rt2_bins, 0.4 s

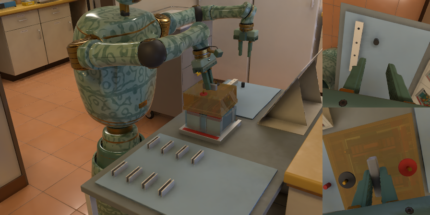R 454 59 196, 24 3 -97, -2 -100 -3, 14. L 406 533 190, 0 0 -100, 100 -2 0, 36. Base. Camera 1043 -1094 725, -53 73 -43, 82 57 -5

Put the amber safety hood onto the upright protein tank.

0 129 130 122 128 128 128 255 128 128 128 128 128 128 173 128 128 128
